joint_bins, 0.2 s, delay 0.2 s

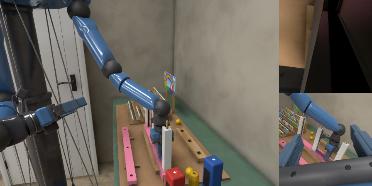R joints 26 -8 104 96 -104 69, 402 -135 374, 21 98 7, 85 -22 48, 94. L joints -8 31 40 0 -71 -43, 585 148 73, 1 0 -100, -77 -63 -1, 13. Torso joints 841. Base. Camera 873 -495 581, -50 81 -29, 86 52 -3

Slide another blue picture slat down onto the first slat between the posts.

128 128 128 128 128 128 255 128 125 137 128 122 128 54 128 128 128 128
